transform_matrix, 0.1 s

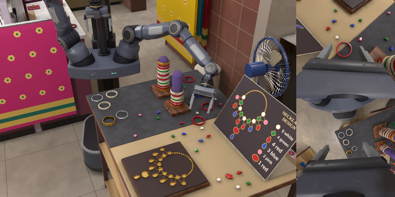R 309 10 402, 0 0 -100, 0 100 0, 110. L 650 505 67, 61 -37 -70, -52 -86 0, 87. Base. Camera 1977 131 1093, -82 7 -57, 10 100 -2
right matrix: -1.000 0.000 -0.003 0.309 0.000 1.000 -0.001 0.010 0.003 -0.001 -1.000 0.402; gripper: 0.110
left matrix: 0.596 -0.517 0.614 0.650 -0.358 -0.856 -0.373 0.505 0.719 0.003 -0.695 0.067; gripper: 0.087
base: 0.000 0.000 0.000

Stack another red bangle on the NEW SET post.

right matrix: -1.000 0.000 -0.003 0.309 0.000 1.000 0.000 0.010 0.003 0.000 -1.000 0.402
left matrix: 0.596 -0.518 0.614 0.655 -0.359 -0.856 -0.373 0.503 0.719 0.002 -0.695 0.056
